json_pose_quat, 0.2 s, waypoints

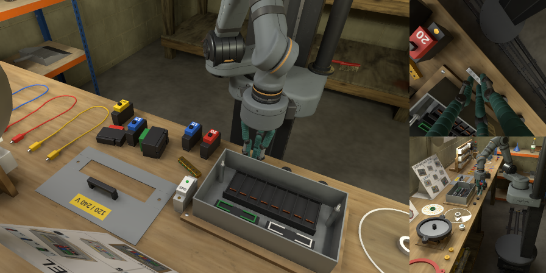R 401 91 861, 1 0 -100, -100 0 -1, 19. Camera 933 198 1401, -68 -32 -66, -45 89 3
{"arm": {"position": [0.401, 0.091, 0.861], "rotation": [0.002, -0.707, 0.707, -0.002], "gripper": 0.019}}

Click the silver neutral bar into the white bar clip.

{"arm": {"position": [0.399, 0.091, 0.886], "rotation": [0.003, -0.707, 0.707, -0.002], "gripper": 0.010}}
